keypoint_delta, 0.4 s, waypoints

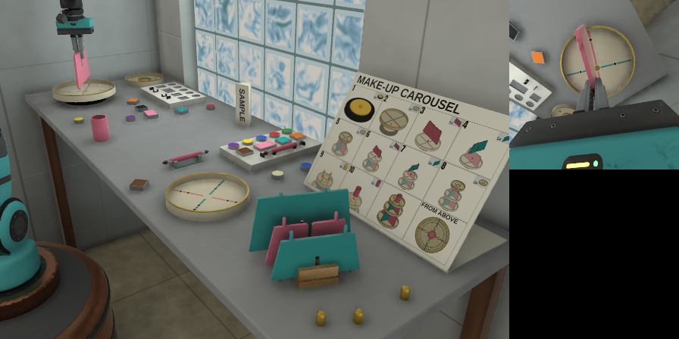R -604 353 1659, 1 100 -1, -99 1 -12, 6. Base. Camera 516, 0 43 90, 100 0 0

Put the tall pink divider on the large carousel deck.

R492510512493499501505499501 B500500500
